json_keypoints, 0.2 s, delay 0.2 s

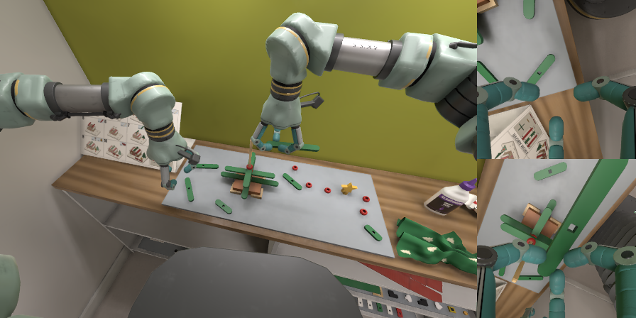R 485 -46 221, 0 -1 -100, -100 9 0, 22, tips 0 -21 132, 14 9 130, -16 10 131. L 431 218 139, 0 0 -100, -100 -7 0, 43, tips 0 29 133, 25 -14 133, -25 -15 133. Base. Camera 106 9 566, 69 7 -72, 11 -99 0
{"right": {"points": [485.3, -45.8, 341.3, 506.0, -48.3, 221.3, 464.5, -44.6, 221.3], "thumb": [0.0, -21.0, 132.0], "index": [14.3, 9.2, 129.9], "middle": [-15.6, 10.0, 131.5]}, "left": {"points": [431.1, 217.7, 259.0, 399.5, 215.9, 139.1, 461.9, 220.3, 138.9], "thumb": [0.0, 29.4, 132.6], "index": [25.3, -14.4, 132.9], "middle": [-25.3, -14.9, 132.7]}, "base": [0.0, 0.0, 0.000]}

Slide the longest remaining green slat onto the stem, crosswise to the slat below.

{"right": {"points": [513.0, 55.9, 371.9, 520.1, 55.4, 251.4, 493.7, 58.6, 252.8], "thumb": [0.0, -15.1, 129.1], "index": [12.4, 3.4, 127.0], "middle": [-13.4, 4.2, 129.3]}, "left": {"points": [431.0, 218.4, 258.9, 399.5, 216.6, 139.0, 461.8, 220.9, 138.8], "thumb": [0.0, 29.4, 132.4], "index": [25.5, -14.4, 133.0], "middle": [-26.0, -15.3, 132.7]}}
